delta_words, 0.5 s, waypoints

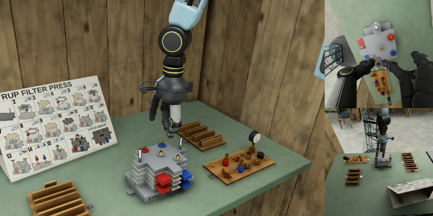R 43 412 779, 0 100 0, -28 0 96, 15, tips 0 -21 175, 30 94 176, 0 17 178, -30 102 174. Base. Camera 1481, 2 40 91, 100 -6 0

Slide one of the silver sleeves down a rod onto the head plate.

R left 74 down 13 near 31 ccw 17 close 15t500509497i500501500m500484494r500505497 B500500500
